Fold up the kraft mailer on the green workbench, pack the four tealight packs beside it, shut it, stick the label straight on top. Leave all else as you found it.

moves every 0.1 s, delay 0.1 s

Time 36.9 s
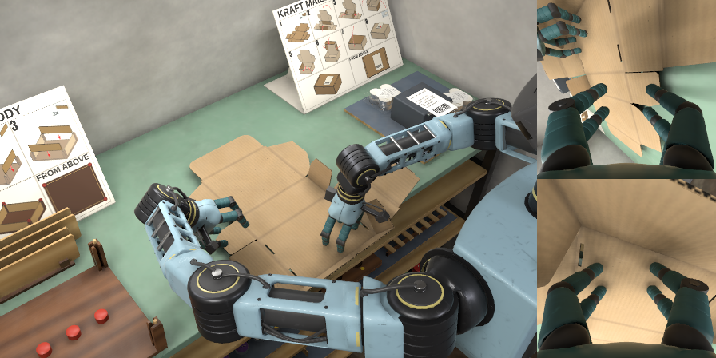C543 R539747467493599509449504414060t518462631i519538631m481538631r481462631e614686489 L476732459556571543432569475050t518533631i519467631m481467631r481533631e481674371

R503504499507500506500 L484504492500484489500
Ri500501501 L490513496500487492500
R502503500501500502500 L497521500500492495500
Rr500500499 L502524503
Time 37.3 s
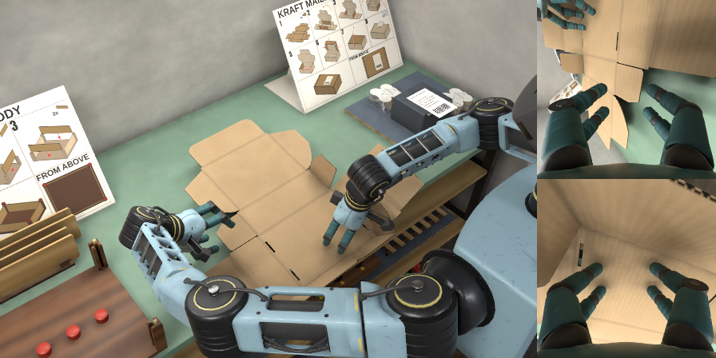C543 R539747467485597519448508415060t519462631i519538631m481538631r481462631e616686490 L469733457555563554449577462050t518533631i519467631m481467631r481533631e481677366

L509518508
L517509513
L522501517
L524497519
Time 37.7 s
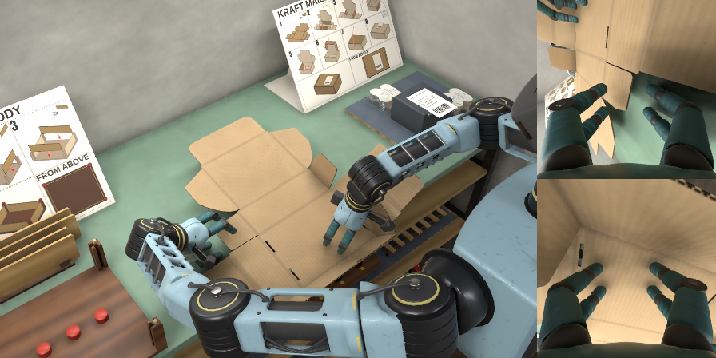C543 R539747467485597519448508415060t519462631i519538631m481538631r481462631e616686490 L471740459555562556452578460050t518533631i519467631m481467631r481533631e482681368

R501505501496500497500t500501500 L521492517
R500506502491500493500 L518486513
R499507503487500489500 L515480511
R499508503485500488500r500500501 L515477512
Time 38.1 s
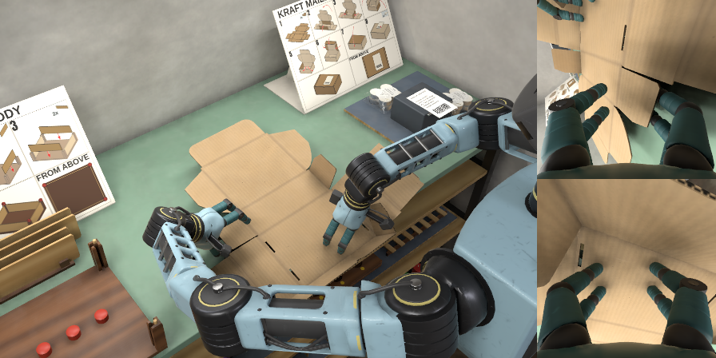C543 R539747467488598515449507414060t518462631i519538631m481538631r481462630e616686490 L479738465555562556452578460050t518533631i519467631m481467631r481533631e482680369

R499508503488500491500i500502500 L517479514
R500508502493500495500 L519482516
Rt500501501 L522487518e501493509
Rr500500501 L523492519t500498500e501494514
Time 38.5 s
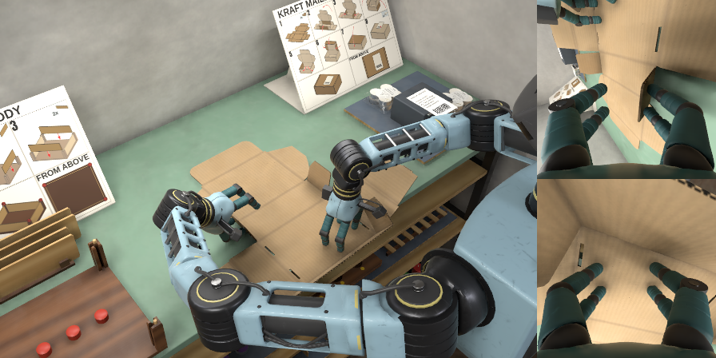C543 R539747468499600501449500414060t519462631i519538631m481538631r481462631e612686488 L484731469554562556452578460051t518534631i519467631m481467631r481533631e481676370

Rm500500501 L523498519
L523503519
Ri500502501 L521509518t500498500
L519513516
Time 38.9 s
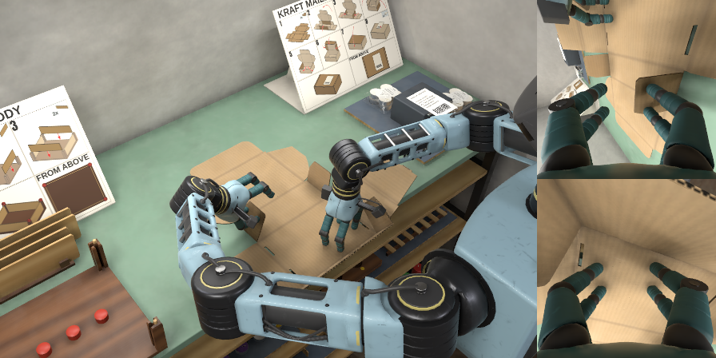C543 R539747468500600501449500414060t519462631i519538631m481538631r481462631e612686488 L492730476555562556452578460050t518533631i519467631m481467631r481533631e482675374

L516517513
L514518512
L511514509
hold
